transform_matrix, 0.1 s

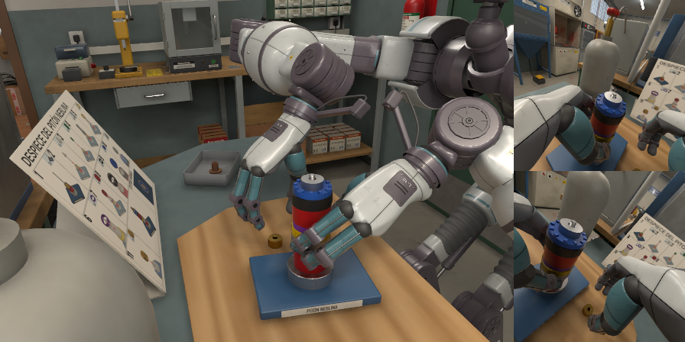R 700 35 83, -1 -1 -100, 100 7 -1, 54, tips 21 21 153, 34 95 155, 9 95 155. L 695 159 102, 44 -55 -71, -79 -62 -1, 49, tips 22 -23 153, 33 -92 155, 8 -93 155. Camera 959 557 427, -37 -83 -41, -91 42 -4
right matrix: -0.072 0.997 -0.006 0.700 0.997 0.072 -0.010 0.035 -0.010 -0.006 -1.000 0.083; gripper: 0.054; thumb: 0.021 0.021 0.153; index: 0.034 0.095 0.155; middle: 0.009 0.095 0.155
left matrix: 0.435 -0.785 0.441 0.695 -0.562 -0.619 -0.549 0.159 0.704 -0.009 -0.710 0.102; gripper: 0.049; thumb: 0.022 -0.023 0.153; index: 0.033 -0.092 0.155; middle: 0.008 -0.093 0.155

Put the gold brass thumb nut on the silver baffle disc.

right matrix: -0.071 0.997 -0.005 0.698 0.997 0.071 -0.010 0.035 -0.010 -0.006 -1.000 0.062; gripper: 0.049; thumb: 0.021 0.025 0.153; index: 0.034 0.091 0.155; middle: 0.009 0.091 0.155
left matrix: 0.431 -0.787 0.441 0.695 -0.560 -0.616 -0.553 0.158 0.707 -0.009 -0.707 0.102; gripper: 0.035; thumb: 0.023 -0.038 0.150; index: 0.032 -0.084 0.153; middle: 0.009 -0.086 0.153
